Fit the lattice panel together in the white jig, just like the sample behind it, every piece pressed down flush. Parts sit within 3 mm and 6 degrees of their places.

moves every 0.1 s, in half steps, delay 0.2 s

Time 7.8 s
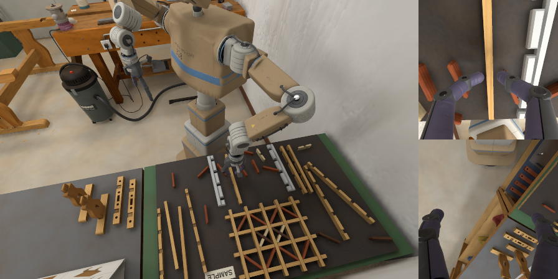C552 R422632429500600500565500424126t500426646i500574647e410548483 L526699356500600500402500481020t500520646i500484646e569597360

L498494504
hold
L500496504
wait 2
L500502500
L500508498498498500500
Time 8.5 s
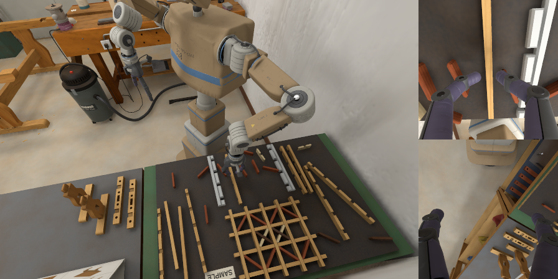C552 R422632429500600500565500424126t500426646i500574647e410548483 L525698356500600500402500481021t500519646i500481646e569597360

L500512498
L500512498
L502506498
hold
hold
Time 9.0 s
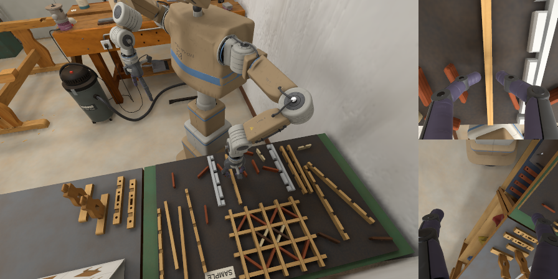C552 R422632429500600500565500424126t500426646i500574647e410548483 L526702355500600500402500480021t500519646i500481646e567597359

hold
L498514504t500495500i500505500
L498528504500502502500
L500522502t500495500
Lt500495500i500505500
L500496502500500500500t500495500i500505500
